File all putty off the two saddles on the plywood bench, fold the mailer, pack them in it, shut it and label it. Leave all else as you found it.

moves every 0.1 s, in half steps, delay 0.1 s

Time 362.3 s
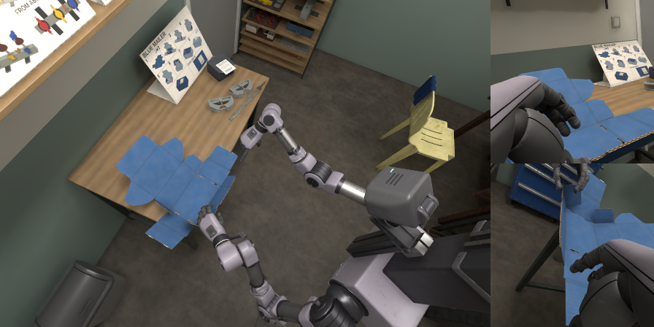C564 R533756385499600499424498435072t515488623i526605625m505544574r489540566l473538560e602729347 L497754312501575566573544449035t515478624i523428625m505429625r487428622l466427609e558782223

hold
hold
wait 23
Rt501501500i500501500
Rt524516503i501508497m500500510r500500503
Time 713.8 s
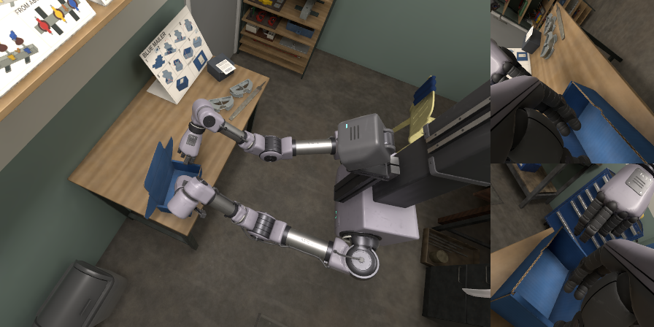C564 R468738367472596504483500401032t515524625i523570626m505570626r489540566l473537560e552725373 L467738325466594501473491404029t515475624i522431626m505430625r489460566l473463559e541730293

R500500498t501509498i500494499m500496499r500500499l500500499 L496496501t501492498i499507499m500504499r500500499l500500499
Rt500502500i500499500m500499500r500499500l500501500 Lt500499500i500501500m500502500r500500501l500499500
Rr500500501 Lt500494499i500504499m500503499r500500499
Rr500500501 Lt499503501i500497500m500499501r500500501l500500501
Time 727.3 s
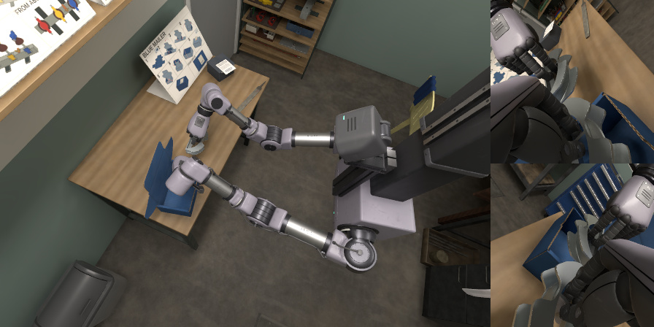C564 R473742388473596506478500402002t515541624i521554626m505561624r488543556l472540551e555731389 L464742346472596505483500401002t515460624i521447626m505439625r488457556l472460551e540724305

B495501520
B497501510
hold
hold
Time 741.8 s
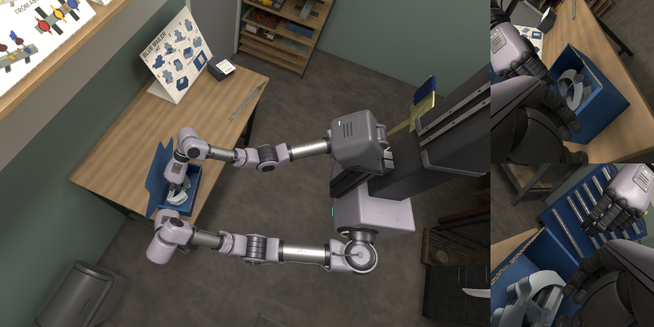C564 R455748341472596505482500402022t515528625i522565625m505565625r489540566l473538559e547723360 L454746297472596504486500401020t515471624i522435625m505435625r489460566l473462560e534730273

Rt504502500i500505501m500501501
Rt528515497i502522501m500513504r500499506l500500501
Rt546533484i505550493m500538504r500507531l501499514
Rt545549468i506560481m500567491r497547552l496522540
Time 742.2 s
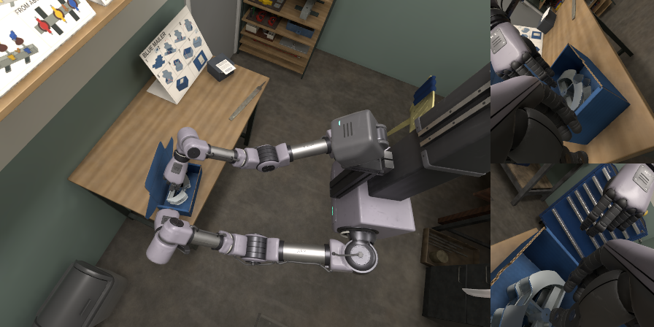C564 R455748341472596505482500402026t533536624i523579627m505573628r489539571l473537560e547723360 L454747297472596504486500401020t515471624i522435625m505435625r489460566l473462560e534730273

Rt519556458i505549476m500566478r492598528l487565537
Rt496544465i503528479m500543478r492590502l483581510
Ri502514487l488558488
Rt491508496i501505496m500503497r499513491
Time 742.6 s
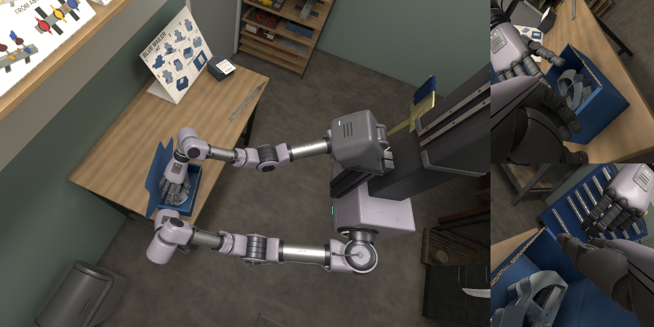C564 R455748341472596505482500402030t564597579i530638602m505646609r481633608l459607597e547723360 L454747297472596504486500401020t515471624i522435625m505435625r489460566l473462560e534730273

Rt498495507i499495505m500480512r501493505l499503498
Rt492489513i498481516m500424514r505446517l504482511
Rt484483515i497477517m500398477r508406490l513437509
Rt476482511i497476515m500421443r507415451l516421474
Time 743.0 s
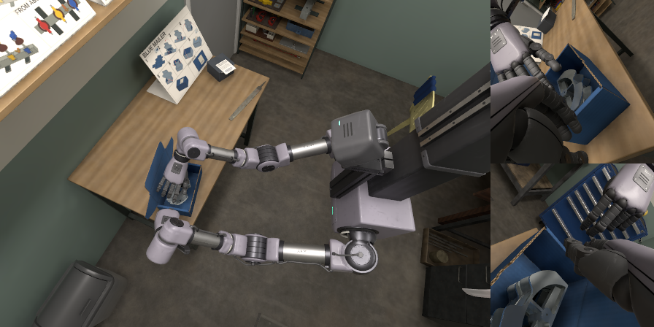C564 R455748341472596505482500402003t555594586i529629610m505595626r484603620l459606598e547723360 L454747297472596504486500401020t515471624i522435625m505435625r489460566l473462560e534730273

Rt483486508m500469445r503456444l511444453
Rt490494501i499493504
Rt497498500i500498501m500501492
Rt498499500r500501494l500501495
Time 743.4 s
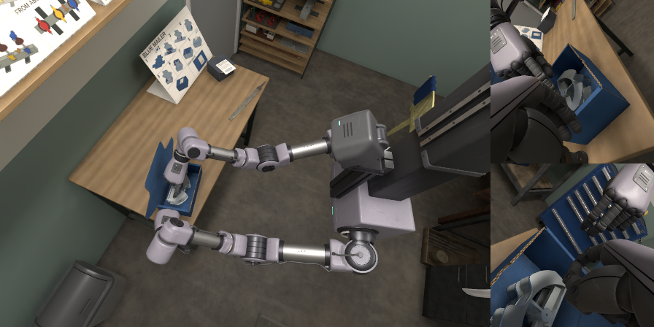C564 R455748341472596505482500402000t534579595i527611621m505540566r489537564l473536557e547723360 L454747297472596504486500401020t515471624i522435625m505435625r489460566l473462560e534730273

Rt499499500i500499500r500501495 Lt505499501i500496501m500499500
Lt528486497i502477501m500487504r500501507l500500501
Lt546468485i505449492m500455503r500492533l500501513
Lt545451468i506438480m500434492r497450553l496477540
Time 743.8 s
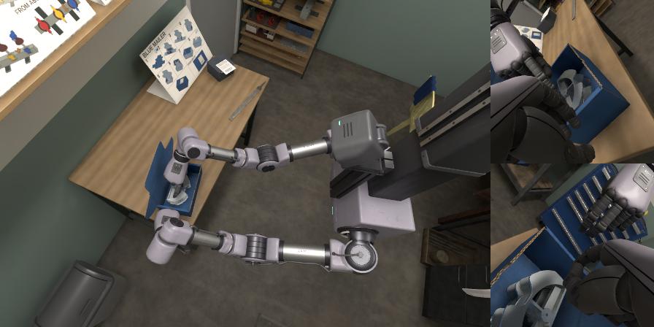C564 R455748341472596505482500402000t533578594i526610621m505540564r489538559l473536554e547723360 L454747297472596504486500401025t533464624i523420626m505427628r489461571l473463561e534730273

Lt519444458i505452476m500433476r492406531l487434536
Lt496456465i503477484m500460478r491406496l483419510
Li501491492m500483486r494443476l487440486
Lt494494496i500498499m500497497
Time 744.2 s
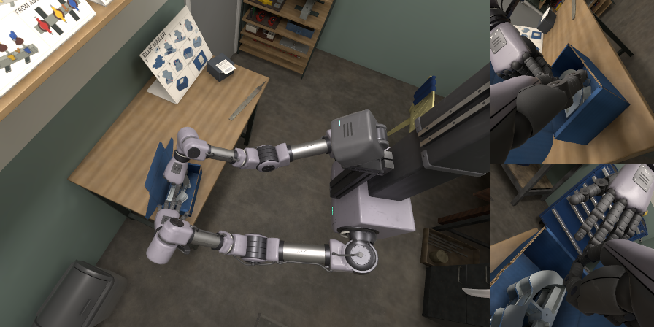C564 R455748341472596505482500402000t533578594i526610621m505540564r489538559l473536554e547723360 L454747297472596504486500401029t564403579i529363603m505353609r481365607l459392597e534730273

Lt496503506i499505505m500525516r501505504l499496496
Lt492511513i498516513m500580514r505554523l504518512
Lt483516515i498520514m500603475r509598499l513563512
Lt477518514i498521513m500575440r507591456l516580478
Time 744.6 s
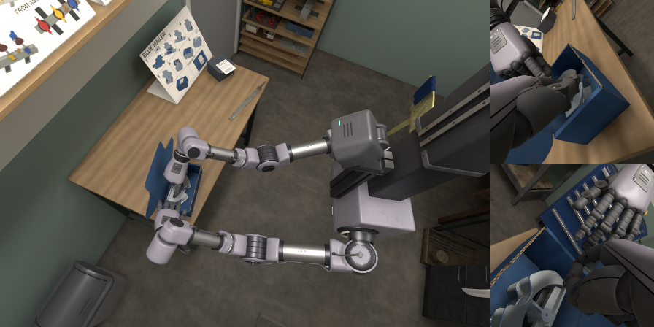C564 R455748341472596505482500402000t533578594i526610621m505540564r489538559l473536554e547723360 L454747297472596504486500401001t554406586i528372611m505409627r484391619l459392597e534730273

Lt483512506r503550442l512559456
Lt490505500i499508504l504521458
Lt496503500m500500494
Li500501500m500500498r500499494l500499493
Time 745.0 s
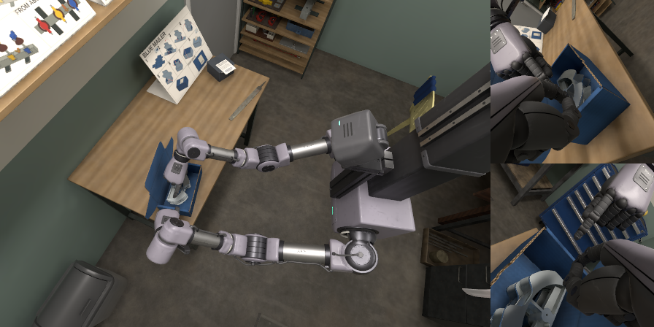C564 R455748341472596505482500402000t533578594i526610621m505540564r489538559l473536554e547723360 L454747297472596504486500401000t534420594i526389621m505460566r489464564l473464558e534730273

Li502486493
Li502484492
Li502486492
Li501490492
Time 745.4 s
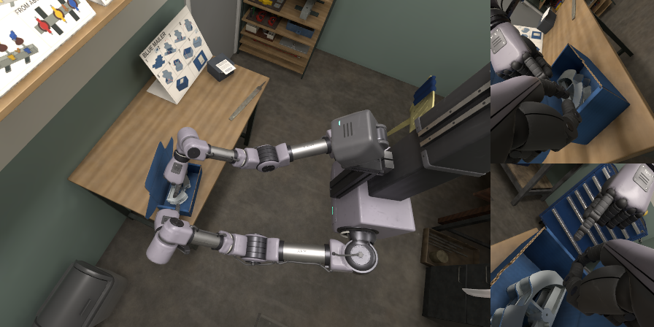C564 R455748341472596505482500402000t533578594i526610621m505540564r489538559l473536554e547723360 L454747297472596504486500401000t533422595i528376615m505460564r489463559l473463554e534730273

Li501491493
Li501490491
Li501490490
Li501492491
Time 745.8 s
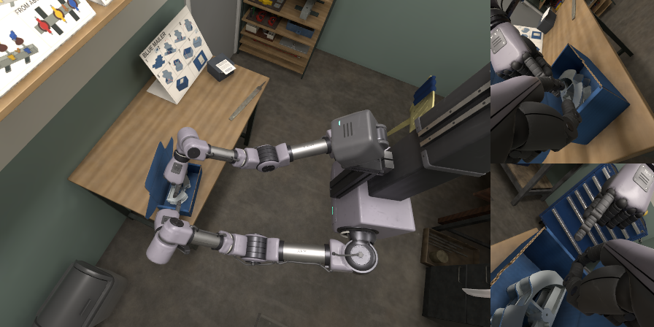C564 R455748341472596505482500402000t533578594i526610621m505540564r489538559l473536554e547723360 L454747297472596504486500401000t533422595i529365605m505460564r489463559l473463554e534730273

Li501494493
hold
hold
R519468520489504491500
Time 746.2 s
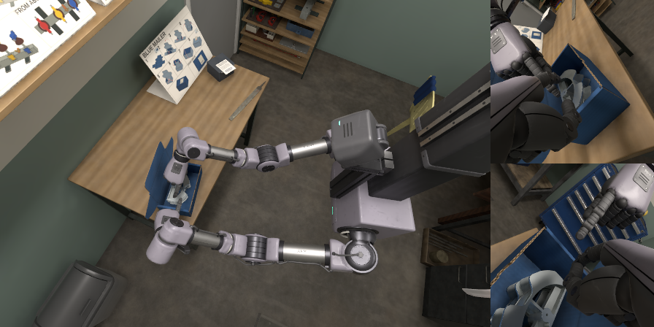C564 R455748341472596505482500402000t533578594i526610621m505540564r489538559l473536554e547723360 L454747297472596504486500401000t533422595i530357597m505460564r489463559l473463554e534730273

R537438540480508482500 L500500502502500500500
R539438552477512481500 L504500516511494491500
R533450556477518481500 L507500525520488479500
R526466551477522481500 L508500529523488477500
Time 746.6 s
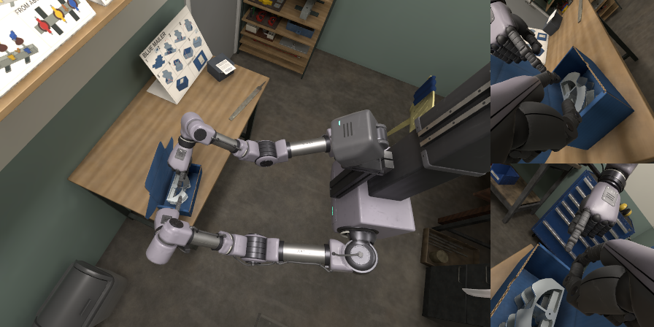C564 R463737349483598493474489404000t533578594i526610621m505540564r489538559l473536554e546725366 L455747299477597509489506401000t533422595i530357597m505460564r489463559l473463554e534730273

R522472550479524480500 L508500529525486477500
R520478548481524480500 L510502531525486475500
R516478546482526482500 L510502531527486475500
R511482543482526482500 L508500531527484476500
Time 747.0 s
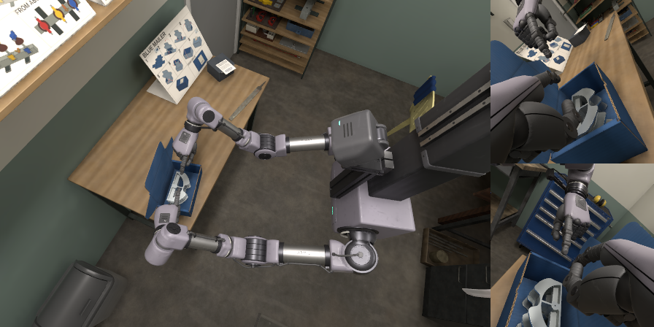C564 R468731360494598481454480413000t533578594i526610621m505540564r489538559l473536554e547728377 L457747307494597525503525403000t533422595i530357597m505460564r489463559l473463554e534730271

R511484541482524482500 L508502531525484477500
R508486535482524482500 L510502529525486477500
R506486534482526482500 L510502529525486477500
R504484532480526484500 L510504529525486477500
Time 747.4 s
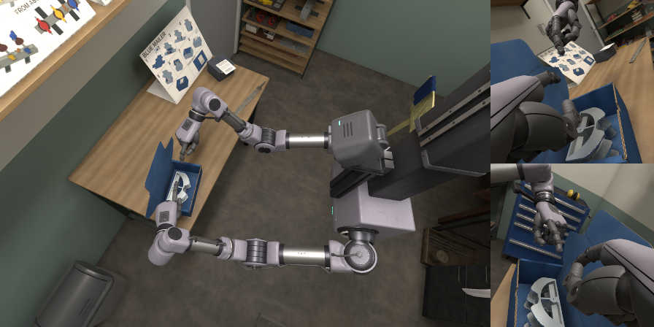C564 R470727368502595468436476427000t533578594i526610621m505540564r489538559l473536554e548731385 L460746314507590544520542411000t533422595i530357597m505460564r489463559l473463554e536734270

R502484530480524484500 L510504531525486477500
R499486526482524482500 L510504531525486477500
R497486525480524482500 L510504531525486477500
R495484523480524484500 L510504531525486477500
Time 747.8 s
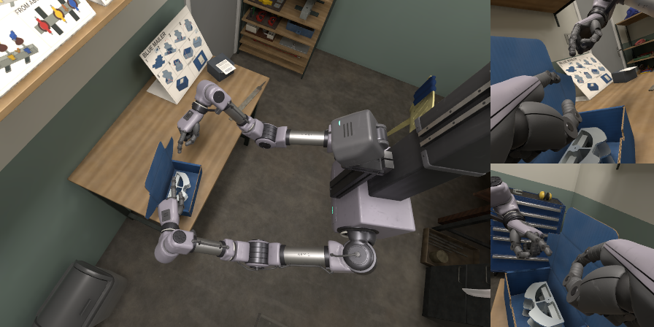C564 R470723373506588453420476445000t533578594i526610621m505540564r489538559l473536554e550732392 L462747322516578561537552423000t533422595i530357597m505460564r489463559l473463554e539741269

R493484521480522484500 L510504533525486475500
R488482520480522484500 L510506531525486475500
R484480516478524485500 L512506533525486477500
R481480512478524485500 L514504533525486477500
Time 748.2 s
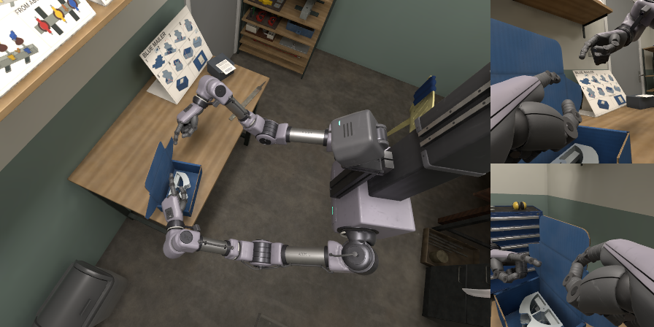C564 R468719377507578438409480463000t533578594i526610621m505540564r489538559l473536554e551732397 L465747329522561576555556439000t533422595i530357597m505460564r489463559l473463554e544749271

R479480509478522485500 L514504533527484476500
R472476503476522485500 L512506533527484476500
R467474496476522485500 L510506531523486477500
R458470483476520485500 L499504524514492486500
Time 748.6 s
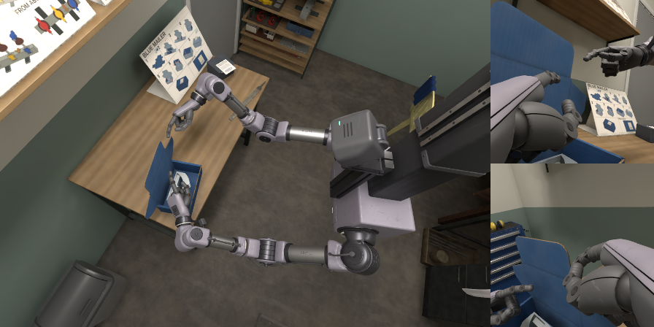C564 R463714378504565425403486482000t533578594i526610621m505540564r489538559l473536554e551730399 L468747337522541589571555457000t533422595i530357597m505460564r489463559l473463554e551758274

R452470468478518485500 L490504517
R465484462487510492500 L483504512
R487504461496504499500 L483504512500500500500
R500516464 L488504514
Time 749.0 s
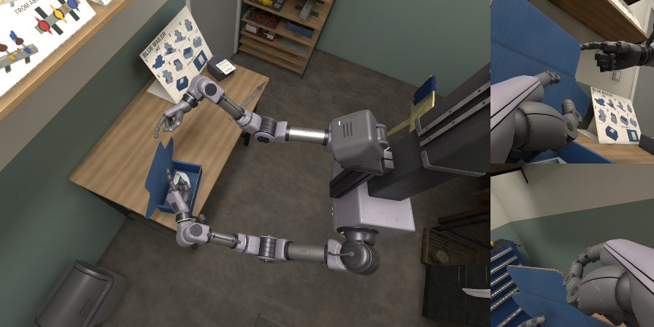C564 R455709371502555416400494493000t533578594i526610621m505540564r489538559l473536554e548724394 L465748341522536591574554461000t533422595i530357597m505460564r489463559l473463554e552758276

R499518462 L488506516
R497516462 L484504514
R498514464 L483502512
R497508478 L493504507
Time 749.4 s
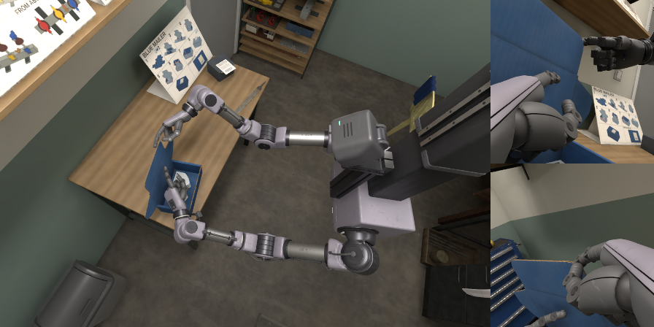C564 R455713363501555416400493494000t533578594i526610621m505540564r489538559l473536554e548728388 L462749344522536591574554461000t533422595i530357597m505460564r489463559l473463554e549754278

hold
hold
hold
R520498498
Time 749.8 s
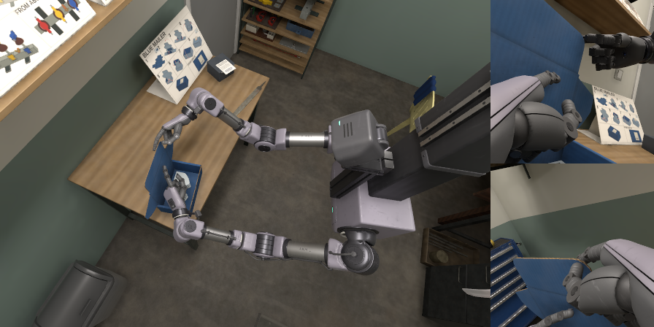C564 R454713361501555416400493494000t533578594i526610621m505540564r489538559l473536554e548729386 L462749345521536591574554461000t533422595i530357597m505460564r489463559l473463554e548753279

R540500495
R548506494500498500500
R546510494 L500500500
R540516495 Li500500501
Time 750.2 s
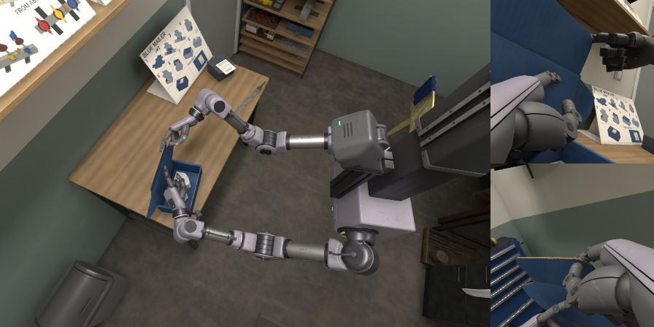C564 R462714360501555416400493494000t533578594i527613620m505540564r489538559l473536554e551736386 L462749345521536591574555461000t533422595i530358597m505460564r489463559l473463554e548753279

R537522493 Li500501502
R534530494 Li500499500
R530538494 Li501495494
R524544497i499491504 Li501491489
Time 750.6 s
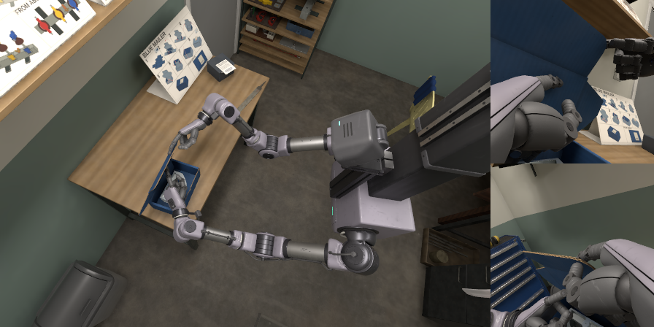C564 R470718359501555416401492494000t533578594i527617618m505540564r489538559l473536554e555745386 L462749345521536591574555461000t533422595i530362603m505460564r489463559l473463554e548753279

R518548498i499489505 Li501495494
R510550499i499488505 Li501495494
R504552500t500502498 Li501495494
R500534500t500501499i499490504
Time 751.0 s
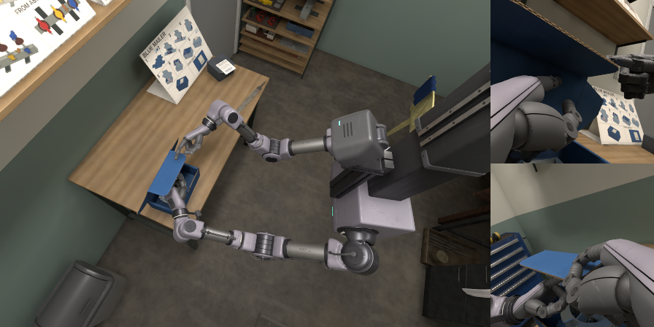C564 R473727358501555416401491493000t533577595i527613620m505540564r489538559l473536554e561753385 L462749345522536591574555461000t533422595i530359600m505460564r489463559l473463554e548753279

R500516502i499490503
Li501495494
Li501496494
Ri500497501 Li501496493
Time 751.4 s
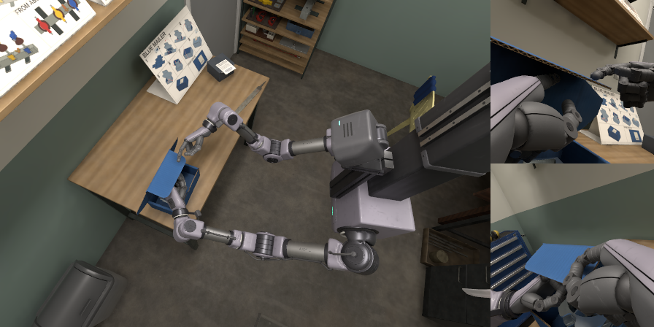C564 R473730358501555416401492493000t533578594i526606623m505540564r489538559l473536554e562754385 L462749345521536591574554461000t533422595i530355596m505460564r489463559l473463554e548753279

hold
R498500498i500498501
R497482492i500499500 Li501495493
R492462487
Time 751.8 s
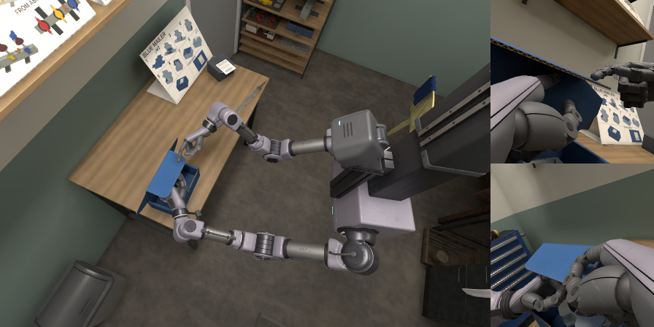C564 R473729358501555416401492493000t533578594i526606623m505540564r489538559l473536554e562754385 L462749345521536591574554461000t533422595i531354594m505460564r489463559l473463554e548753279

R479452495500500498500i500501500
R465452506i500501500 L502500498i500502503
R456458516i500502500 L512500486i499504506
R452462520i500502499 L529502470
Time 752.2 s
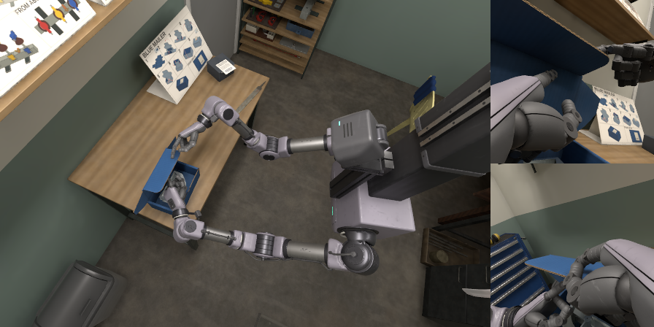C564 R468719358502554416400493493000t533578594i526607623m505540564r489538559l473536554e556746385 L462749344521536591574554461001t533422595i531352591m505460564r489463559l473463554e548753279

R459470525i500503499 L536502463i500502503
R470474534 L536502461
R490484548 L526498452
R509492557 L519494441
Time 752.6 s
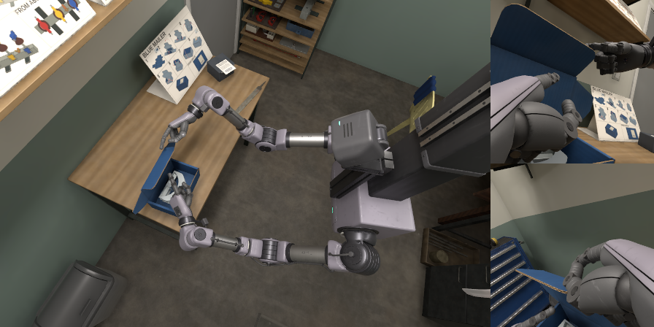C564 R460713365502554416400494493000t533578594i526610622m505540564r489538559l473536554e550734389 L469749336521536591575554461000t533422595i531355595m505460564r489463559l473463554e555761274

R521500560 L514492436
R521502556 L514492436
R513500539 L512490436
L513492440
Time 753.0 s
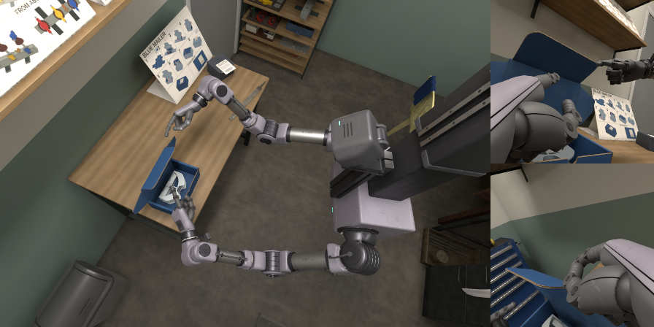C564 R464713377502555416400493494000t533578594i526610622m505540564r489538559l473536554e552734399 L473748322521536591575554461000t533422595i531355595m505460564r489463559l473463554e558765263

L507494459
hold
L500500500
R500500502
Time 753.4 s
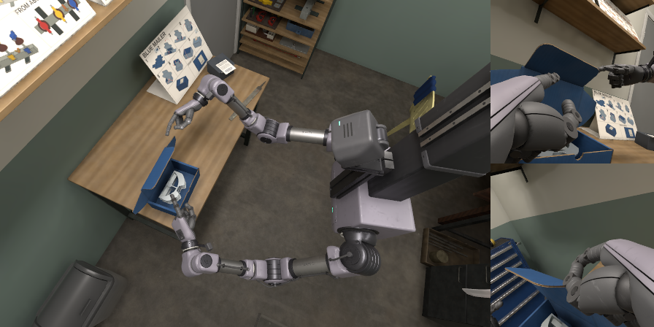C564 R464713378502555416400493493000t533578594i526610622m505540564r489538559l473536554e553734400 L474747315521536591574554461000t533422595i531355595m505460564r489463559l473463554e559765256

hold
B502508493
B505523482
B509537471
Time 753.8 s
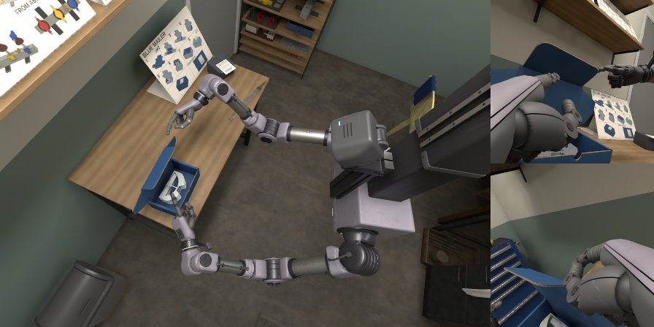C564 R464713379501555416400493495000t533578594i526610622m505540564r489538559l473536554e553734399 L474747316523536591574554460000t533422595i531355595m505460564r489463559l473463554e558765255

B510543466
B510542467
B507530476
B503514489
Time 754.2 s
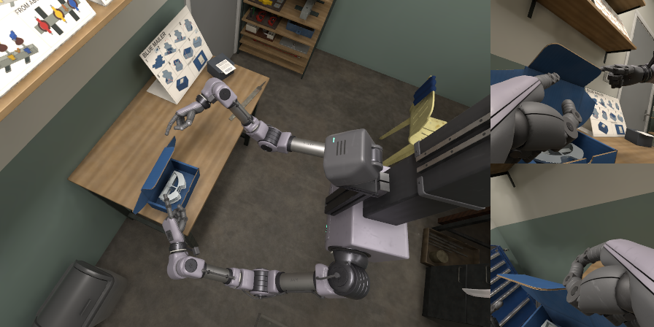C564 R463713376492554416400493505000t533578594i526610622m505540564r489538559l473536554e555734390 L467747312531536588570554453000t533422595i531355595m505460564r489463559l473463554e546765246

hold
hold
hold
hold
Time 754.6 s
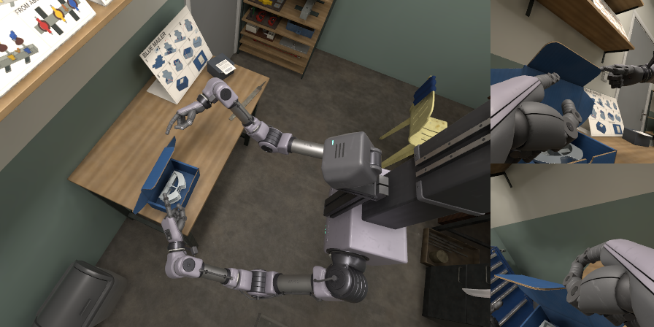C564 R464713377492555417400493506000t533578594i526610622m505540564r489538559l473536554e555734388 L467747314532536588569554452000t533422595i531355595m505460564r489463559l473463554e543765244

hold
hold
hold
Lt500500499i496531525
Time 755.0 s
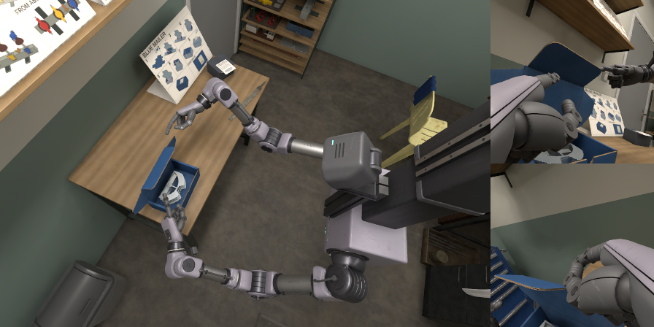C564 R464713377492555417400493505000t533578594i526610622m505540564r489538559l473536554e555734388 L466747313532536588569554452000t533422595i531355595m505460564r489463559l473463554e543765244

Li497527523
hold
Li499511506
Li499509504
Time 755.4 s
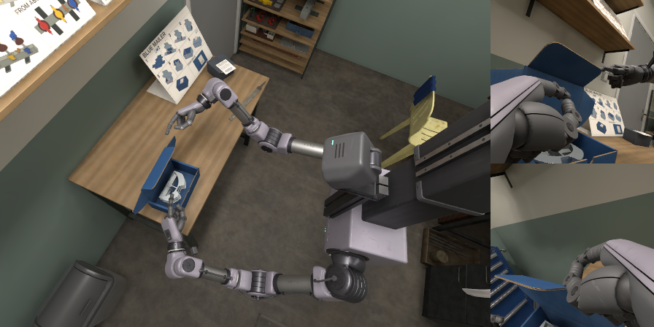C564 R464713377492555417400493505000t533578594i526610622m505540564r489538559l473536554e555734388 L466747313532536588569554452000t533422594i527382618m505460564r489463559l473463554e543765244

hold
hold
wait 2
R500508510513500509500 L486498485493496512500
R501518520525500517500 L469496468485492524500
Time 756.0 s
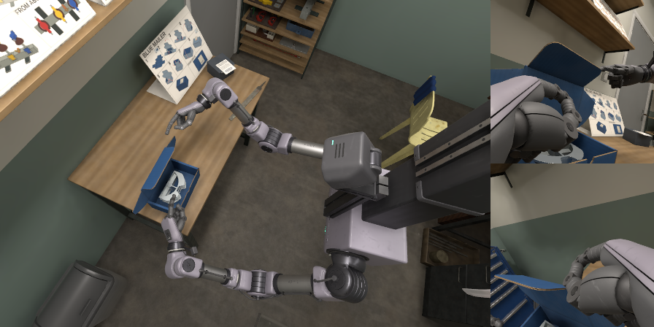C564 R464713377492555417400493505000t533578594i526610622m505540564r489538559l473536554e555734388 L466747313532536588569554452000t533422594i526390621m505460564r489463559l473463554e543765244

R499522523530502519500 L462494462482490529500
R498522523530502521500 L462494464482490529500
R500524525530502521500 L463496466482490529500
R500526527528502520500 L461498468482490529500
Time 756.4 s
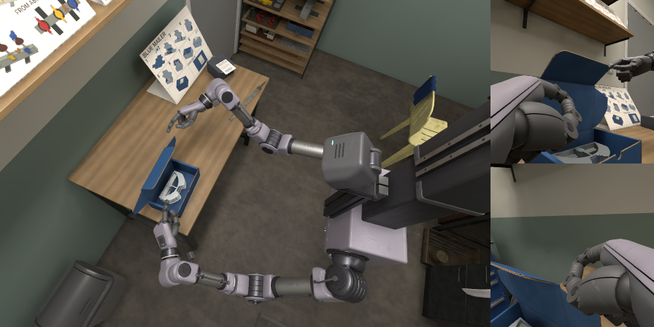C564 R463717382482569430403478503000t533578594i526610622m505540564r489538559l473536554e556737388 L458746306517552584561562450000t533422594i526390621m505460564r489463559l473463554e540761240

R498526527528502520500 L459500469482488529500
R498526525530502519500 L459498469484488529500
R500526525530502519500 L460500471484488529500
R500526525530504519500 L456500472482486529500
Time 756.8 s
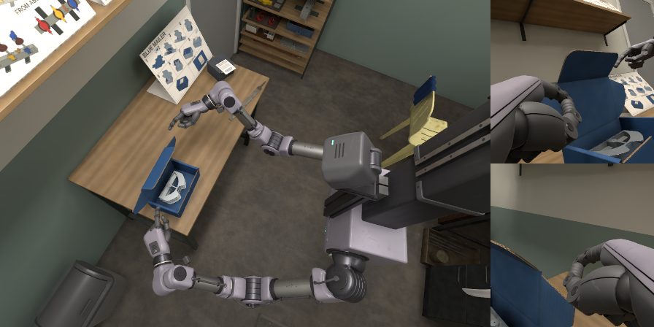C564 R463724389470579447407463498000t533578594i526610622m505540564r489538559l473536554e559742388 L449746298498563577551567446000t533422594i526390621m505460564r489463559l473463554e536758238

R500526525528504520500 L456500474482486529500
R498526525530502519500 L454502474484488529500
R500528525530502519500 L457502476484488529500
R500528525530502519500 L455500476483488531500
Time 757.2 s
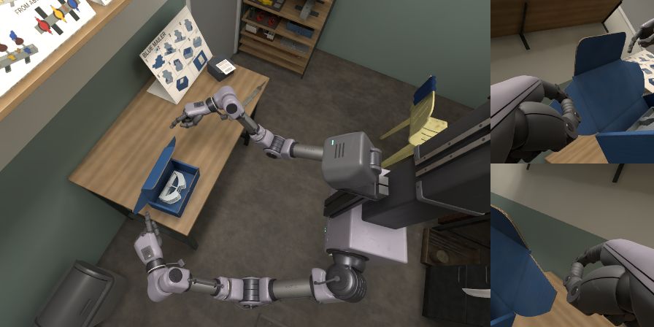C564 R462729395456583466413451490000t533578594i526610622m505540564r489538559l473536554e563748388 L438747292476570568541570442000t533422594i526390621m505460564r489463559l473463554e534755238

R500526525528502520500 L456502480484490529500
R500526525530502521500 L454502481484490529500
R499526523530502519500 L454502482485488531500
R499526521530500519500 L454504482483490531500
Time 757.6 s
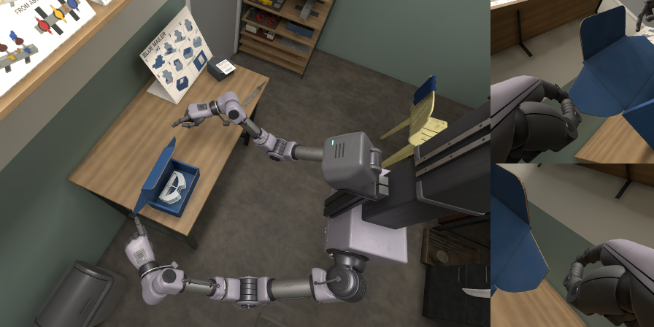C564 R462735402443581485422441479000t533578594i526610622m505540564r489538559l473537554e569755387 L427747287456570557530571436000t533422594i526390621m505460564r489463559l473463554e531752238

R499528523530500519500 L456504482482490529500
R499528523528500520500 L456502482484490529500
R499528523528500520500 L457502484484490529500
R500530525530502521500 L460502487484490529500
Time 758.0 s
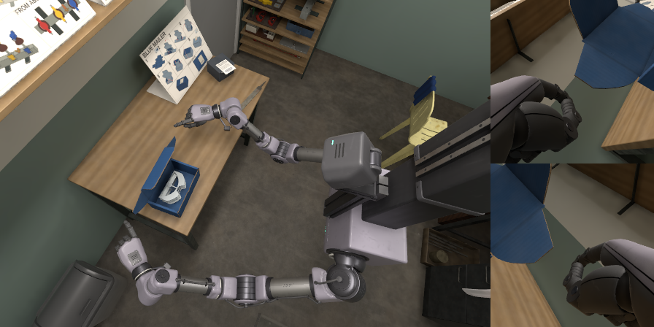C564 R461741407432573503431436466000t533578594i526610622m505540564r489538559l473536554e574760388 L416747282437563544519568429000t533422594i526390621m505460564r489463559l473463554e529748240

R498530525528504520500 L481500507490494517500
R498530523525504518500 L502502524
R494518501517502512500 L513500534
R490504476 L515502535500500500500
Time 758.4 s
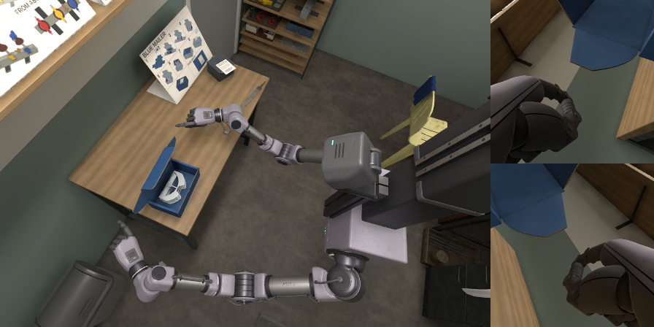C564 R460747413422559519440435453000t533578594i526610622m505540564r489538559l473537554e580765388 L411747283427557536513565425000t533422594i526390621m505460564r489463559l473463554e528747243

R487500464 L513500534
R485500463 L511498534
R487500466 L507500521
R488500468
